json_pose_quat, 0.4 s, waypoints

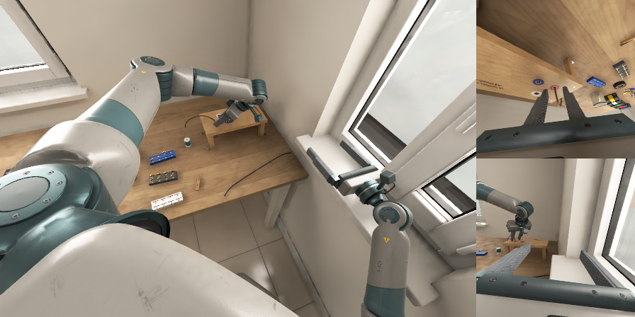R 645 18 999, 61 79 -7, 78 -62 -8, 128. L 647 482 904, -8 65 -75, -99 -12 -1, 38. Camera 120 42 1490, 52 33 -79, 54 -84 0
{"right": {"position": [0.645, 0.018, 0.999], "rotation": [0.325, -0.671, -0.294, -0.599], "gripper": 0.128}, "left": {"position": [0.647, 0.482, 0.904], "rotation": [0.235, -0.703, 0.618, 0.261], "gripper": 0.038}}

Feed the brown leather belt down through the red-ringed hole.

{"right": {"position": [0.644, 0.019, 0.999], "rotation": [0.325, -0.670, -0.294, -0.599]}, "left": {"position": [0.654, 0.429, 0.976], "rotation": [0.154, -0.731, 0.643, 0.167], "gripper": 0.064}}
